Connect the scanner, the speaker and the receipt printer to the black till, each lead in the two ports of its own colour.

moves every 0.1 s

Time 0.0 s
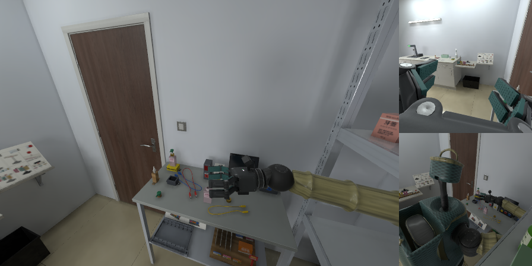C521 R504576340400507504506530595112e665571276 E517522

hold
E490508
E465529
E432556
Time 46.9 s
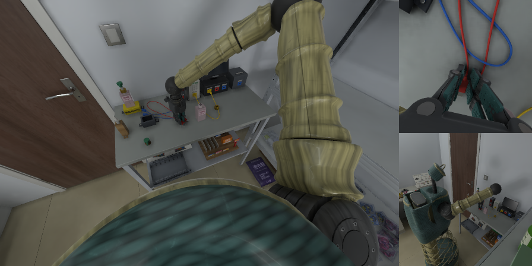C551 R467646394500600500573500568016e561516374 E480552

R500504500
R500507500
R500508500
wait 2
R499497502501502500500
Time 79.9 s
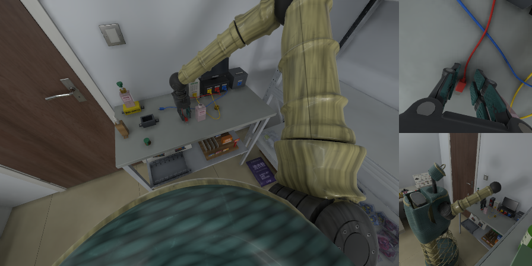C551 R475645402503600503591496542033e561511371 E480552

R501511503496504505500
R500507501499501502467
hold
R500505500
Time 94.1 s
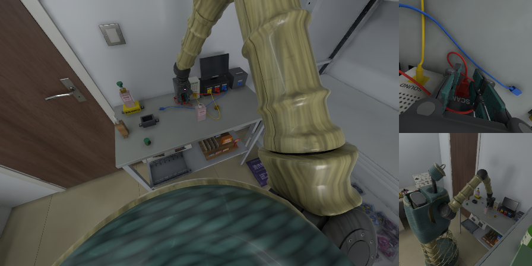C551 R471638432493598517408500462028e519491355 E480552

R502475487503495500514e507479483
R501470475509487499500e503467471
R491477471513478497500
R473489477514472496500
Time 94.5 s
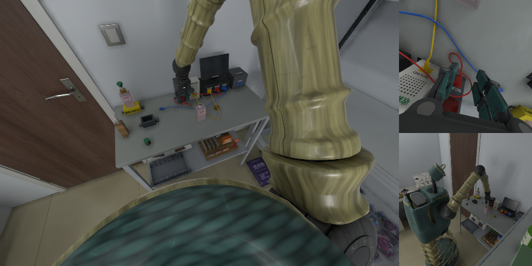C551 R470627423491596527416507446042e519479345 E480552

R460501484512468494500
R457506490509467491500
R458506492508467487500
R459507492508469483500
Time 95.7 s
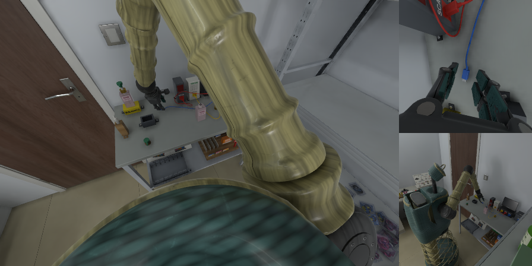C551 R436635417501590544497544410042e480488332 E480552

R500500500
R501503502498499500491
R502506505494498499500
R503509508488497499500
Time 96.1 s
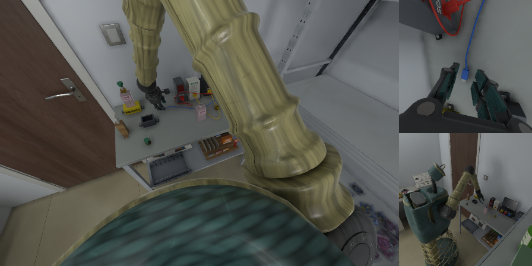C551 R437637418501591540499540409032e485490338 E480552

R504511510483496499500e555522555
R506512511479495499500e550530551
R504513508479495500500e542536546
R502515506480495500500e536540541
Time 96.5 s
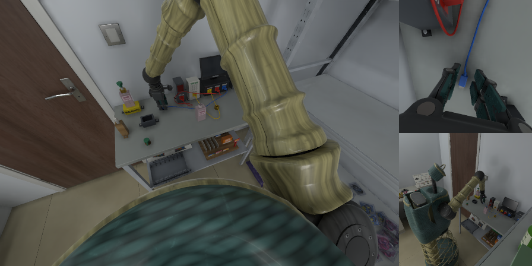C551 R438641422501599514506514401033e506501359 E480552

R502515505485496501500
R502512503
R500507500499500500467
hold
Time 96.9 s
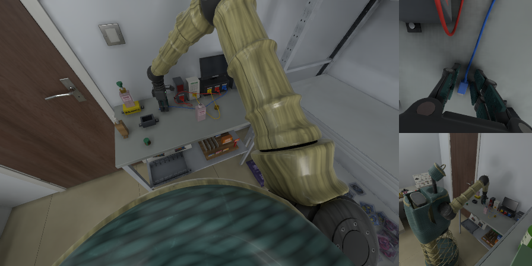C551 R439646423500600500509500400031e512511367 E480552

hold
hold
hold
hold
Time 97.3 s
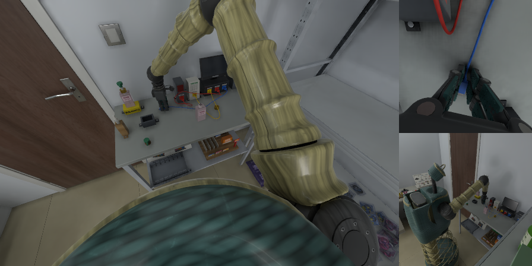C551 R439646423500600500509500400016e512511367 E480552

hold
hold
R502491500
R506479499501501500500
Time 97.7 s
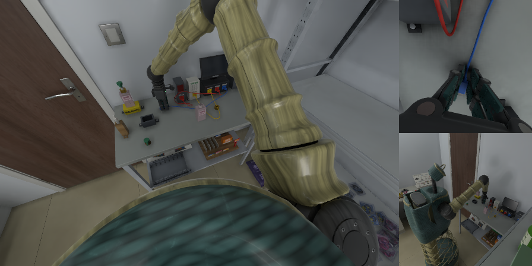C551 R440644423500600500509500400016e513510366 E480552

R516462496503504502500
R528451494505507504500
R537450494508510506500
R543456495510511507500
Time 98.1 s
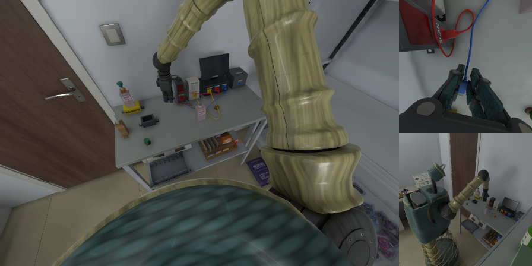C551 R452625421493599511497511401016e524492357 E480552

R547463500512512507500
R551469504513512507500
R555477510513513507500
R556484515511514507500
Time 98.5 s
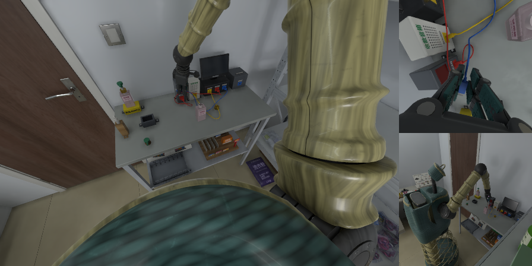C551 R475612424486594531476528407016e535473342 E480552

R557491520508515505500
R558495522505515504500
R557498523503516503500
R557500523501516502500
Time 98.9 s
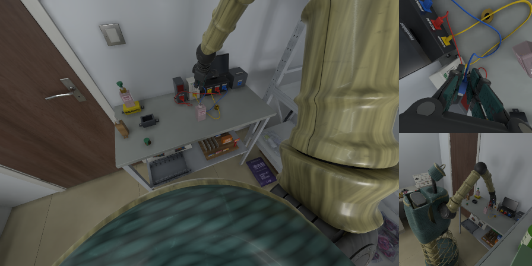C551 R501610433488591541453531417016e541468337 E480552

R557500524500516502500
R557500524500516502500
R558501524500516502500
R558502523499516502500
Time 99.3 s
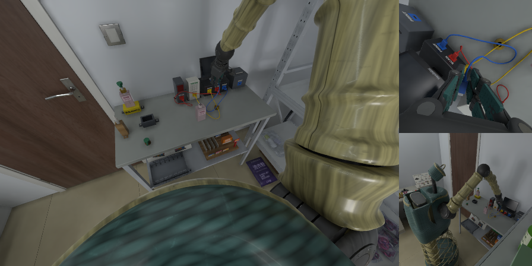C551 R526611443495591542434528430016e551470339 E480552

R557505522496516502500e533513513
R557508521492515501500
R557513520488514501500
R555516519486514501500
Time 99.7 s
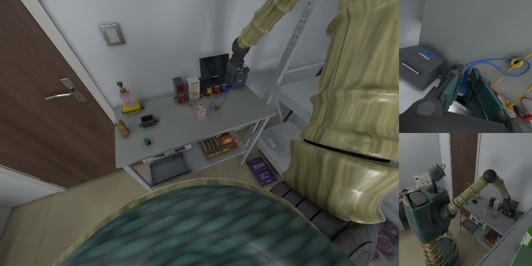C551 R551615452500596529419517444016e568479346 E480552

R554520517485513501500
R553523516485512501500
R551527517486511501500
R547530519488510501500
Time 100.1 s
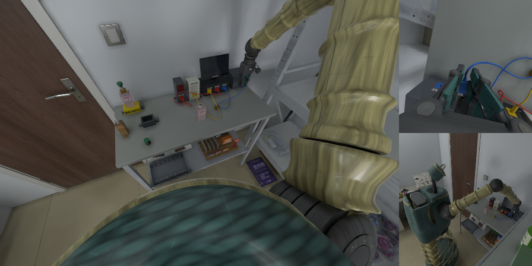C551 R574626459501600507410504457016e581495357 E480552

R536530522492508501500
R524527523496506500500
R510519519499504499500
R499511514
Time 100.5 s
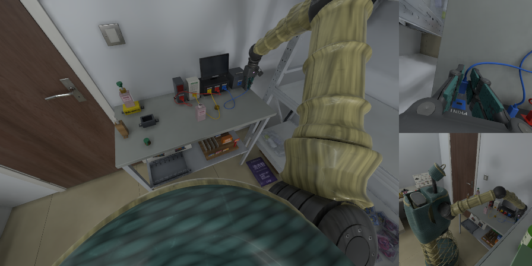C551 R583637468501600500407501464016e584512366 E480552

R496503507
hold
hold
R500499500
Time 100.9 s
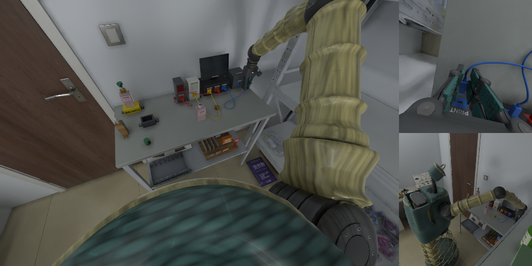C551 R582637470501600501407501464016e583514368 E480552

R499500501
R495501503
R492501506
R492500507
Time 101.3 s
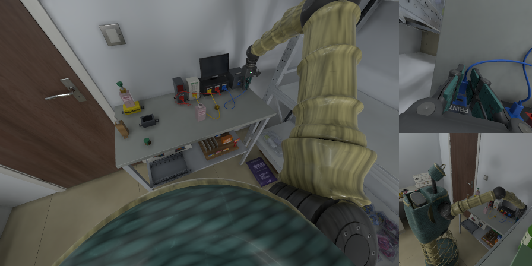C551 R580638472501600501407502464016e581515369 E480552

R494499507
R497499507
R497499507
R497499507
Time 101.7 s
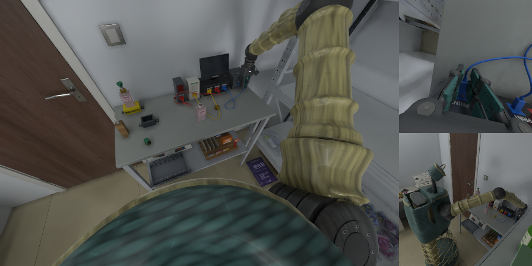C551 R579638474501600500407501464016e580518371 E480552

R497500507
R498500506
hold
hold
R498499506
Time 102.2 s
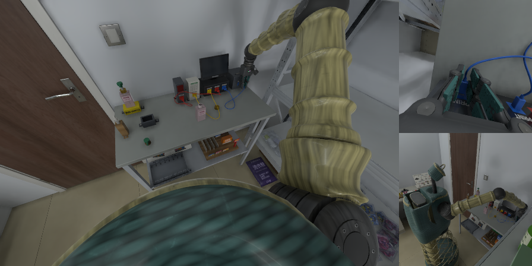C551 R578638475501600500407501463016e579519372 E480552

R498499508
R497499509
R497499510
R497499509
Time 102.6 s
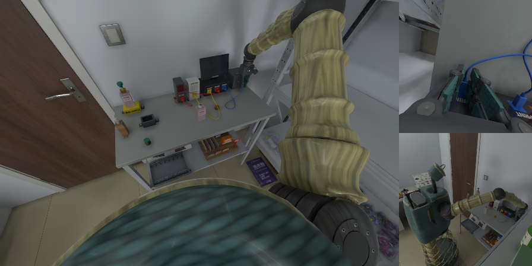C551 R578638476501600499407501463016e578520373 E480552

R497499509
R497499510
R497499510
R496499511
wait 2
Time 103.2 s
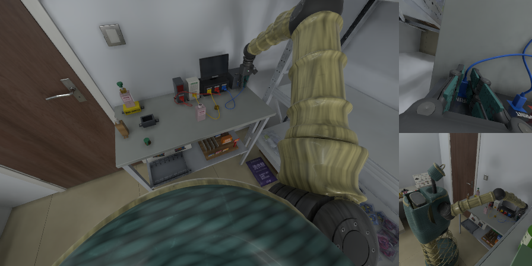C551 R578638477501600499407501463016e578521374 E480552

R497499506
R499499503
R500499500502500501500
R501499499
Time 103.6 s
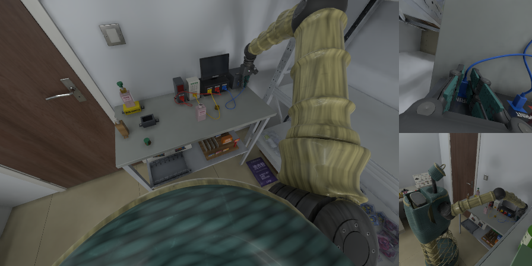C551 R578638476501600500407501463016e578519372 E480552

R500499499
hold
hold
R501499499500500500512
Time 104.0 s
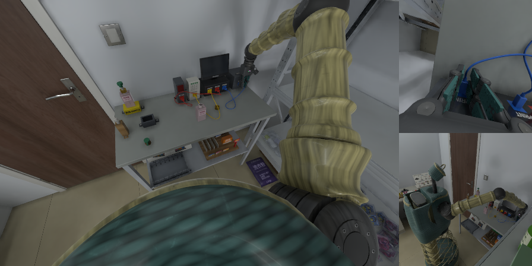C551 R578638476501600500407501463016e579519371 E480552

hold
R499499499
hold
R499493498
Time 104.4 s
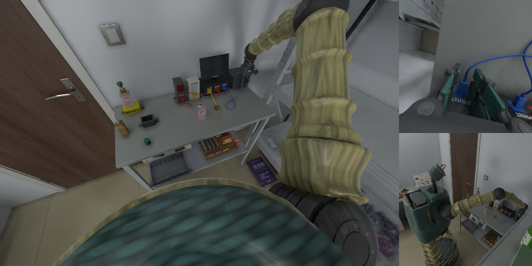C551 R578637475501600500407501463028e579519371 E480552

R502483495
R505474487503500499522
R508470477508500499500e502453474
R510468469511500498500e490442468
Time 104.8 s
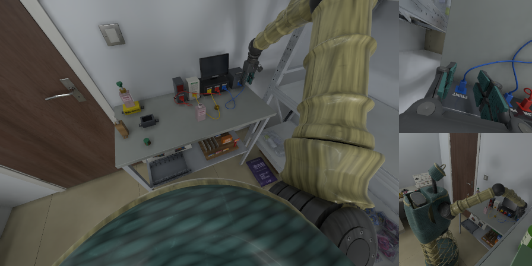C551 R581627469502600508407505464050e580507364 E480552

R512465465515500497500e476435461
R515463463520500496500e471434455
R516464464519500495500
R515468467516500496500
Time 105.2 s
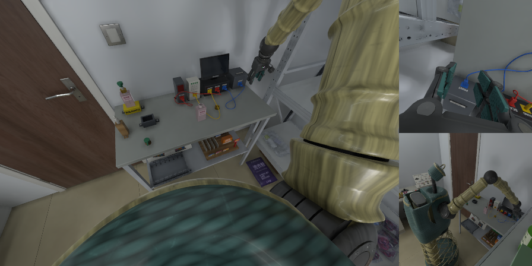C551 R588611454508593535408520467050e572480347 E480552

R510478477510500498500
R506486485505500498500
R502493493502500499500
hold
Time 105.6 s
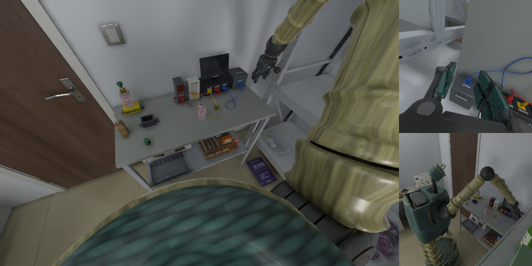C551 R591606447509590543408524469050e572471337 E480552

hold
hold
hold
hold
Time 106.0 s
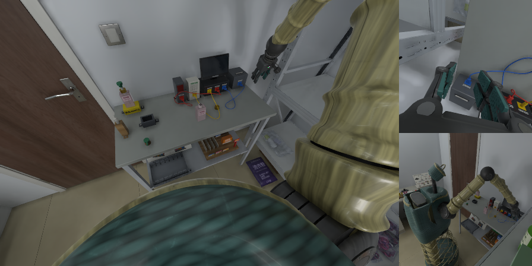C551 R590606447509590542408524469050e572471337 E480552

hold
R499499500
hold
hold
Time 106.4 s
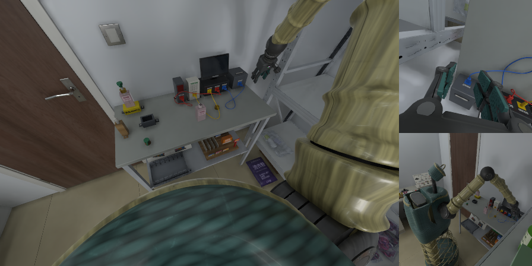C551 R590606448509590542408524469050e571471337 E480552

R499499499
hold
hold
hold
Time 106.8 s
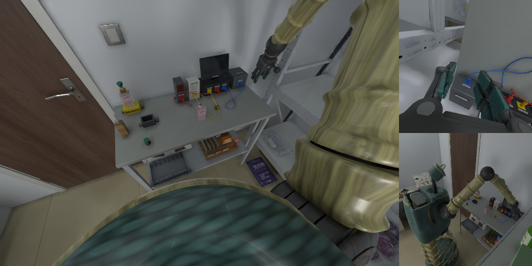C551 R590606447509590542408524469050e571471337 E480552

hold
hold
hold
hold
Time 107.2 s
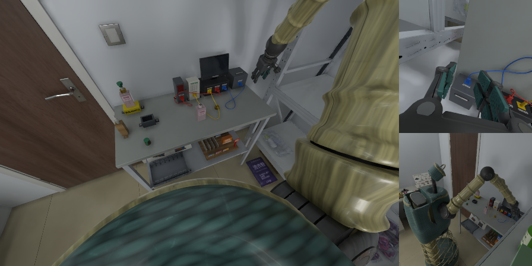C551 R590606447509590542408524469050e571471337 E480552

done
